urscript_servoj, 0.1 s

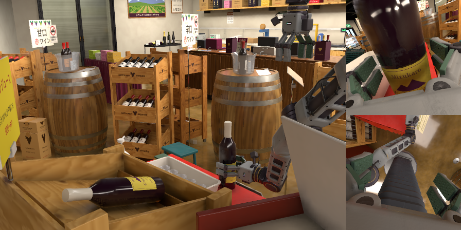R joints 122 15 -100 102 -60 83 -97, 423 76 438, 0 0 -100, 0 -100 0, 112. L joints 47 -2 -120 31 -31 -71 -36, 716 93 -28, 98 19 2, 19 -98 0, 102. Torso joints 511. Camera -251 1087 580, 77 -58 -27, -60 -80 -3
servoj([2.1301, 0.2591, -1.7483, 1.7847, -1.0482, 1.4467, -1.6983]) # right
rq_move(0) # right
servoj([0.8264, -0.0365, -2.1013, 0.5402, -0.5349, -1.2406, -0.6220]) # left
rq_move(22) # left
set_torso([0.511])

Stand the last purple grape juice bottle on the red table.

servoj([0.8524, 0.0211, -2.0945, 0.6790, -0.5312, -1.3062, -0.6616]) # left
